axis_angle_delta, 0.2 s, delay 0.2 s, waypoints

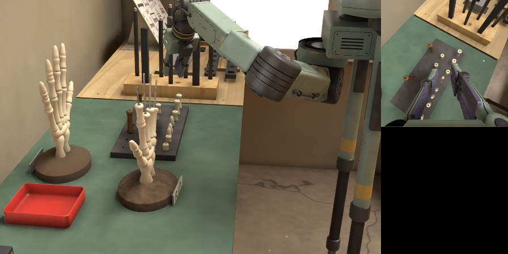R 642 -73 997, 27 -45 -85, -84 -54 2, 29. Base. Camera 386 1456 1491, 12 -91 -40, -99 -14 1

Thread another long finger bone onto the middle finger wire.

position: 0.0 -4.3 -3.5; rotation: -0.90 -0.33 0.27 2.1
base: 0.0 0.0 0.0
